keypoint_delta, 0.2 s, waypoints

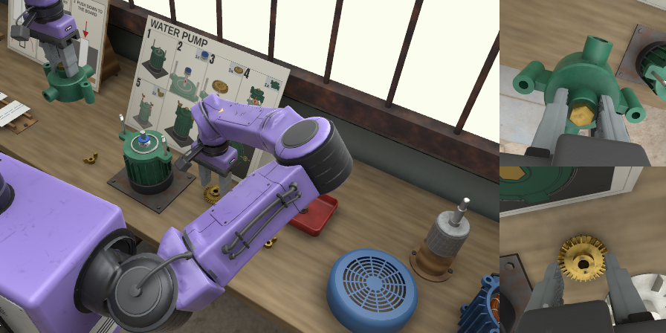R -64 822 725, -1 100 0, 83 1 -56, 44. L -394 593 859, 0 100 0, 89 0 -46, 31. Base. Camera 863, 1 72 69, 100 -2 0

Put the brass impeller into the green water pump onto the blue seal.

R500516499500500500500500500 L500498500491499504509499494
